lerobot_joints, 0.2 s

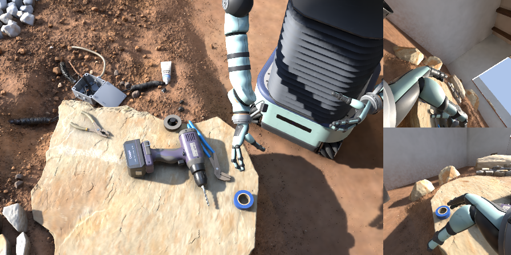R joints 34 17 -40 57 55 13 27, 512 -54 96, 21 76 -61, 96 -28 -2, 81, tips 13 -11 103, 17 89 104, 3 89 105. L joints 0 30 -39 96 15 47 70, 356 100 287, 38 -91 17, -92 -37 12, 81, tips 13 10 103, 18 -89 104, 3 -89 105. Torso joints 25. Camera 1091 69 1146, -47 -28 -84, -51 86 0
{"right_j1.pos": 33.5, "right_j2.pos": 17.0, "right_j3.pos": -40.4, "right_j4.pos": 57.0, "right_j5.pos": 55.3, "right_j6.pos": 12.7, "right_j7.pos": 26.6, "right_grip.pos": 100, "right_thumb_x.pos": 12.6, "right_thumb_y.pos": -10.6, "right_thumb_z.pos": 102.8, "right_index_x.pos": 17.5, "right_index_y.pos": 88.9, "right_index_z.pos": 104.3, "right_middle_x.pos": 3.4, "right_middle_y.pos": 89.3, "right_middle_z.pos": 105.5, "left_j1.pos": 0.1, "left_j2.pos": 30.2, "left_j3.pos": -38.5, "left_j4.pos": 96.0, "left_j5.pos": 14.9, "left_j6.pos": 47.1, "left_j7.pos": 69.9, "left_grip.pos": 100, "left_thumb_x.pos": 12.7, "left_thumb_y.pos": 10.3, "left_thumb_z.pos": 103.3, "left_index_x.pos": 17.8, "left_index_y.pos": -89.0, "left_index_z.pos": 104.3, "left_middle_x.pos": 3.4, "left_middle_y.pos": -89.5, "left_middle_z.pos": 105.3, "t1.pos": 24.6}

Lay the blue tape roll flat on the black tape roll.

{"right_j1.pos": 35.5, "right_j2.pos": 8.4, "right_j3.pos": -30.0, "right_j4.pos": 52.4, "right_j5.pos": 56.0, "right_j6.pos": -1.2, "right_j7.pos": 20.3, "right_grip.pos": 100, "right_thumb_x.pos": 12.5, "right_thumb_y.pos": -10.9, "right_thumb_z.pos": 103.8, "right_index_x.pos": 17.4, "right_index_y.pos": 89.1, "right_index_z.pos": 104.5, "right_middle_x.pos": 3.4, "right_middle_y.pos": 89.4, "right_middle_z.pos": 105.4, "left_j1.pos": 0.1, "left_j2.pos": 30.2, "left_j3.pos": -38.5, "left_j4.pos": 96.0, "left_j5.pos": 14.9, "left_j6.pos": 47.1, "left_j7.pos": 70.0, "left_grip.pos": 100, "left_thumb_x.pos": 12.7, "left_thumb_y.pos": 10.2, "left_thumb_z.pos": 103.3, "left_index_x.pos": 17.8, "left_index_y.pos": -89.0, "left_index_z.pos": 104.3, "left_middle_x.pos": 3.4, "left_middle_y.pos": -89.4, "left_middle_z.pos": 105.3, "t1.pos": 24.6}
